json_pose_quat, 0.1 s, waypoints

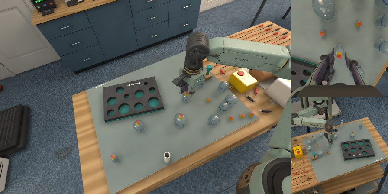R 632 27 88, 0 0 -100, -95 -31 0, 31. Base. Camera 296 251 624, 57 -5 -82, -25 -96 -11
{"arm": {"position": [0.632, 0.027, 0.088], "rotation": [0.001, 0.810, -0.587, 0.001], "gripper": 0.031}, "base": [0.000, 0.000, 0.000]}

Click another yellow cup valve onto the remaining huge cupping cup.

{"arm": {"position": [0.635, 0.026, 0.108], "rotation": [0.001, 0.810, -0.587, 0.002]}}
